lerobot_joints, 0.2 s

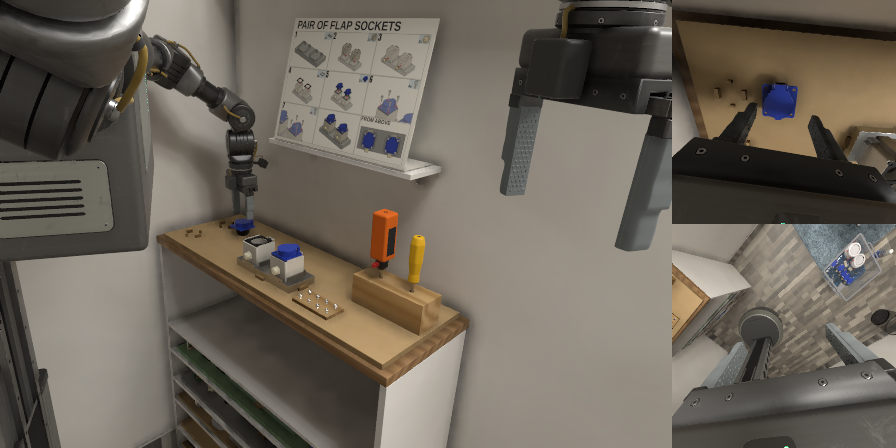R joints -28 136 36 114 -71 35 145, 441 -395 467, 0 0 -100, 0 -100 0, 110. L joints 76 80 -113 76 -53 6 107, 349 689 92, 2 0 -100, 32 -95 0, 72. Torso joints 918. Base. Camera 163 -661 570, 32 88 -35, 95 -32 5
{"right_j1.pos": -27.6, "right_j2.pos": 135.6, "right_j3.pos": 36.3, "right_j4.pos": 114.2, "right_j5.pos": -71.1, "right_j6.pos": 35.1, "right_j7.pos": 145.3, "right_grip.pos": 100, "left_j1.pos": 76.3, "left_j2.pos": 80.0, "left_j3.pos": -112.8, "left_j4.pos": 75.6, "left_j5.pos": -53.2, "left_j6.pos": 5.9, "left_j7.pos": 106.8, "left_grip.pos": 65, "t1.pos": 917.7, "forward.pos": 0.0, "left.pos": 0.0, "turn_left.pos": 0.0}

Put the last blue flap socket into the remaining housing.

{"right_j1.pos": -27.4, "right_j2.pos": 135.5, "right_j3.pos": 36.3, "right_j4.pos": 114.4, "right_j5.pos": -71.2, "right_j6.pos": 35.1, "right_j7.pos": 145.4, "right_grip.pos": 100, "left_j1.pos": 73.2, "left_j2.pos": 77.8, "left_j3.pos": -112.3, "left_j4.pos": 70.7, "left_j5.pos": -51.6, "left_j6.pos": 8.5, "left_j7.pos": 113.9, "left_grip.pos": 65, "t1.pos": 917.8, "forward.pos": 0.0, "left.pos": 0.1, "turn_left.pos": 0.0}
